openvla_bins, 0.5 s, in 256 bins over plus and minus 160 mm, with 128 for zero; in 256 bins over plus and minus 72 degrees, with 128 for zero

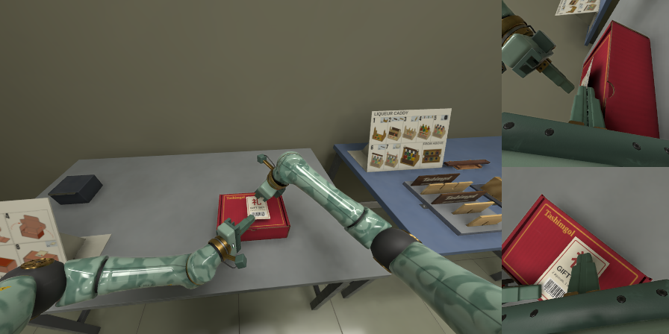R 29 104 625, -41 50 77, 57 -52 64, 0. L -1 178 565, 65 -39 65, 1 86 51, 0. Base. Camera 602, 0 -76 -65

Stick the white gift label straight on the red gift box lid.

127 129 130 129 129 129 0 128 129 128 128 128 128 0 128 128 128
